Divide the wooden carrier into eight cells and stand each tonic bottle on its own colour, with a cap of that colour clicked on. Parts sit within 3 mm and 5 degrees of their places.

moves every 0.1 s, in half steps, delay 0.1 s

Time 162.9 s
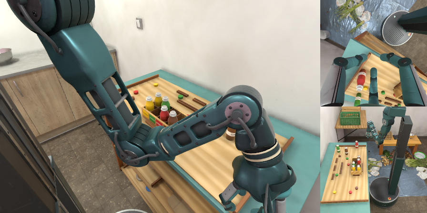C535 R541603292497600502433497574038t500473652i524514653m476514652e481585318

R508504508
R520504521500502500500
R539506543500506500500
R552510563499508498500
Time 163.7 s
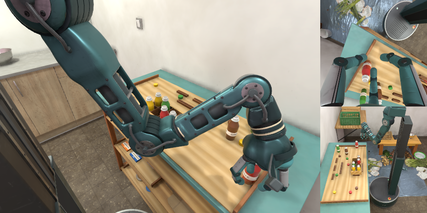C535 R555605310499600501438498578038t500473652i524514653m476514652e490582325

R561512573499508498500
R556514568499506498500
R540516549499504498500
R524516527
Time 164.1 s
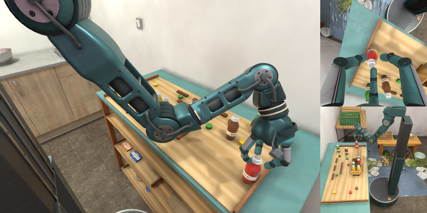C535 R568607326500600500442500582038t500473652i524514653m476514652e499577332

R511510510
hold
R501502498
R501504498
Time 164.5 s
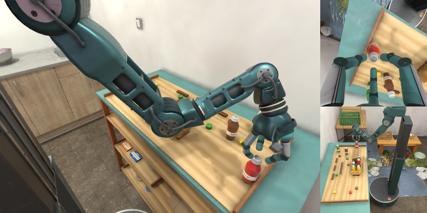C535 R571609330500600500443500582038t500473652i524514653m476514652e501575334

hold
hold
R503504497
R503504497
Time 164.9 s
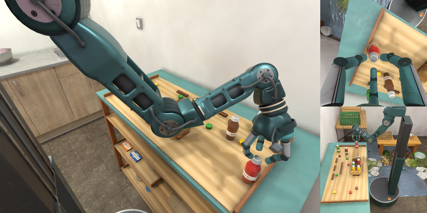C535 R571609330500600500443500582038t500473652i524514653m476514652e501575334

hold
R504502499
hold
hold
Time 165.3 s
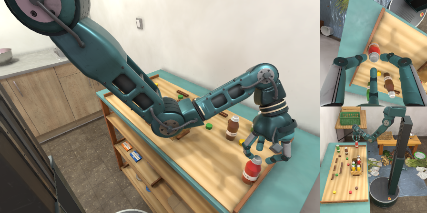C535 R571609330500600500443500582038t500473652i524514653m476514652e501575334

R500518500501502502500t500504500i495497500m504498500
R500532500
R500530500t500504500m504498500
R502520499t500504500i495497500m504497500
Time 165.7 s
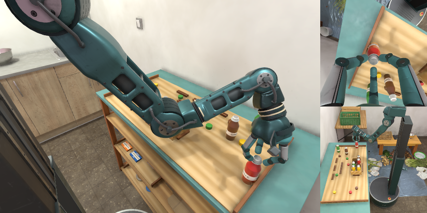C535 R571613331500600500444500583031t500476652i520511653m479512652e501576334

Rt500504500i495497500m504498500
Rt500504500i495497500m504498500
Rt500499500i500500499m505497500
Rt500502499i495497497m503498498
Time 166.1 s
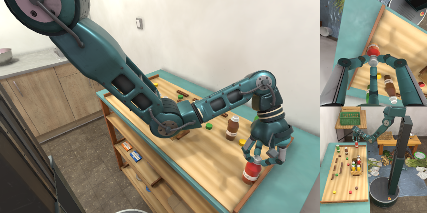C535 R571614331500600500444500583023t500480653i516510653m483510653e500576334

Rt500506497i491495495m507496496
Ri492495497m506497497
Ri492495497m506496497
R501502498t500507498i492495497m507496497
R501490498t500508497i491494496m508495496
R501472498t500509496i491494495m509494495
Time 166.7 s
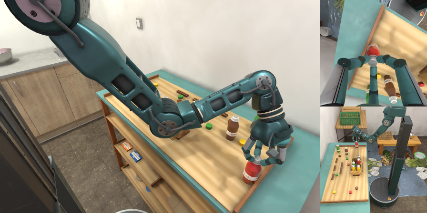C535 R571614331499600500444499583020t500480652i515508652m484509652e500576334

R501446502500498500500t500510496i489493494m510494495
R496430509500494500500t500510495i488492493m511493494
R481440528500486500500t500511495i487492493m512492494
R465462547500476500500t500512495i486491492m513492493
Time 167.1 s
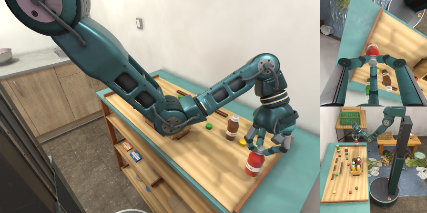C535 R570602333500600500441500581020t500481652i514508652m485509652e502574335

R454478560500470500500t500513494i485490491m514491492
R448484570500466500500i484490491m514490492
R447488572501464502500t500514493i483489490m515490491
R446490570501462502500t500515493i483488489m516489490
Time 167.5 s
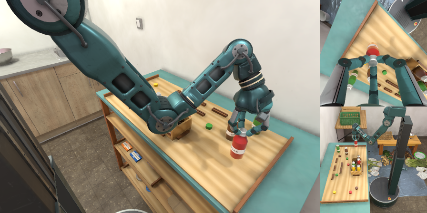C535 R559596347500600500424500565019t500481652i514508652m485509652e497577339

R448490570501464502500t500516492i482488488m517489489
R448490570501464502500i482488488m517489489
R447488572502464499500i482488489m517489490
R447488572502464499500i482488489m517488490
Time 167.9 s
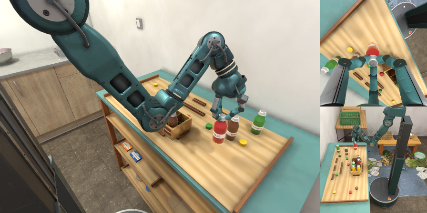C535 R547594363500600499409500541019t500481652i514508652m485509652e490580345

R447488572501464502500i482488489m517488490
R447488572501464502500i482488489m517488489
R448488570502464501500i482487489m517488489
R448488570502464501500i482487489m517488489
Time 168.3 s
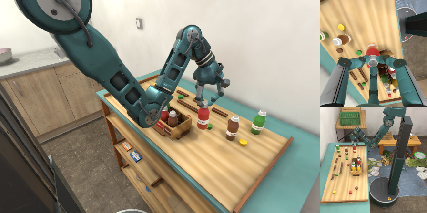C535 R535591379500600499401500514019t500481652i514508652m485509652e484581350

R446488570500464500500i482487489m517488489
R447488572500464500500i483487489m517488489
R449494572502464501500i483487489m517488489
R448504570502464501500i483487489m517488489
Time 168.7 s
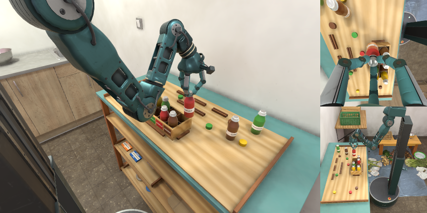C535 R523588396500600499401500487019t500481652i514508652m485509652e480580357

R449522565501466502500i483487489m517488489
R454536560501468502500i483487489m517488489
R466536544502476501500i483487489m516488489
R481526524502486499500i483487489m516488489
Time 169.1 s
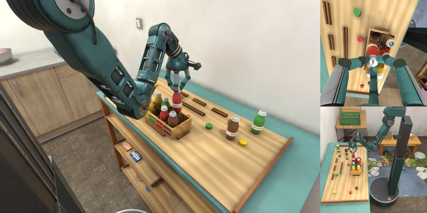C535 R512593410500600499407499463019t500481652i514508652m485509652e474580360

R492514508i483487489m516488489
R500504500i483487489m516488489
Ri483487489m516487489
Ri483487489m516487489
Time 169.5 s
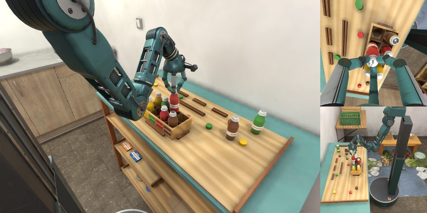C535 R510596412500600500409500459019t500481652i514508652m485509652e472581359

Ri483486489m516487489
Ri483486489m516487489
Ri483486489m516487489
R501498496i483486489m516487489
Ri483486489m516487489
Ri484486489m516487489
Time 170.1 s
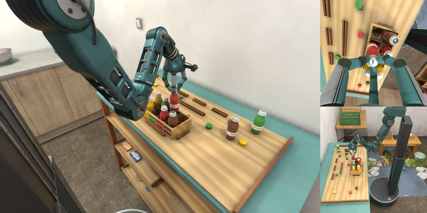C535 R510595412500600500409500459019t500481652i514508652m485509652e472581359

Ri484486489m516487489
Ri484486489m516487489
R501506498499500502500i484486489m516487489
R499516496497500505500i484486489m516487489
R499534496497498505500i484486489m516487489
R499554496i484486489m516487489
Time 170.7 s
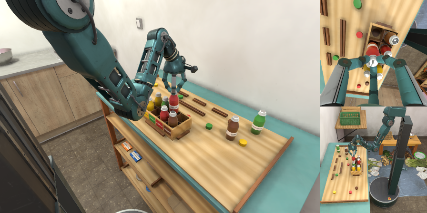C535 R510598412498600499409497459019t500481652i514508652m485509652e472581359

R501560498i484486489m516487489
R501556498i484486489m516487489
R501542498i484485489m516486489
R501526498i484485489m516486489
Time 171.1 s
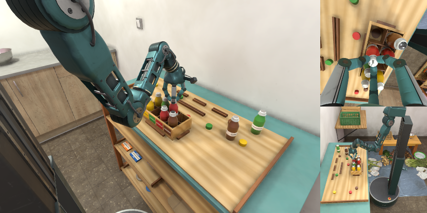C535 R510610412497600498409496458019t500481652i514508652m485509652e469584354

R501512498i484485489m516486489
Ri484485489m516486489
Ri484485489m515486489
Ri484485489m515486489
Ri484485489m515486489
R501502498t500508496i492492495m508493495
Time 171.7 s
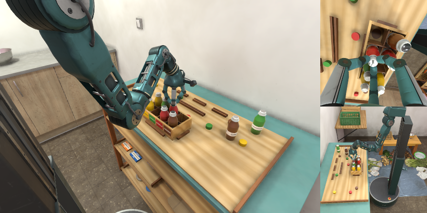C535 R510612412497600498409497458019t500481652i514508652m485509652e468584352

Rt500501500i499500500m501500500
Rt500499500i501500500m499500500
Rt500498500i501501500m498501500
Rt500498500i502501500
Rt500498500i502501500m498501500
Rt500493500i507504500m494503500
Rt500492500i507504500
Rt500495500m495503500
